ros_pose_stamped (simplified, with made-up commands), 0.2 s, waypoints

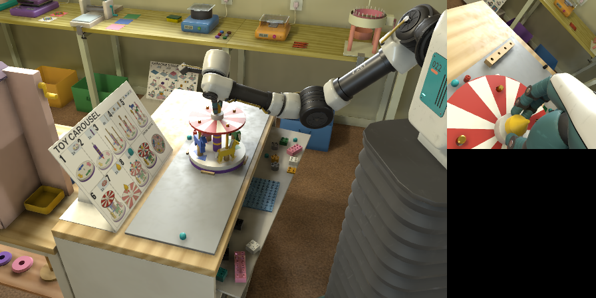R 469 -478 1009, 0 0 -100, -26 -97 0, 22, tips 16 27 124, 24 63 126, 7 64 126, -10 43 56, -22 41 51. Base. Camera 601 655 1652, -11 -81 -58, -99 13 0
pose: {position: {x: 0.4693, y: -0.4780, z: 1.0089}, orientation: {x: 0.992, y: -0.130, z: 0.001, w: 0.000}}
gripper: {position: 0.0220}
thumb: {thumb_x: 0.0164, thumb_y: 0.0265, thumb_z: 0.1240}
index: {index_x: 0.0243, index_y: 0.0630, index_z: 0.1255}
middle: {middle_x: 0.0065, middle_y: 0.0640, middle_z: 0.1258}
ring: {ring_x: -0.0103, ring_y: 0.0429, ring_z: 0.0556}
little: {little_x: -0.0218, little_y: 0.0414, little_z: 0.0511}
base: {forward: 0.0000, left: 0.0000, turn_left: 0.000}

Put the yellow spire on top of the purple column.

pose: {position: {x: 0.4679, y: -0.4769, z: 1.0081}, orientation: {x: 0.992, y: -0.126, z: 0.000, w: -0.002}}
gripper: {position: 0.0279}
thumb: {thumb_x: 0.0163, thumb_y: 0.0225, thumb_z: 0.1240}
index: {index_x: 0.0234, index_y: 0.0670, index_z: 0.1255}
middle: {middle_x: 0.0065, middle_y: 0.0680, middle_z: 0.1258}
ring: {ring_x: -0.0107, ring_y: 0.0425, ring_z: 0.0559}
little: {little_x: -0.0214, little_y: 0.0414, little_z: 0.0512}
base: {forward: 0.0001, left: 0.0002, turn_left: 0.000}
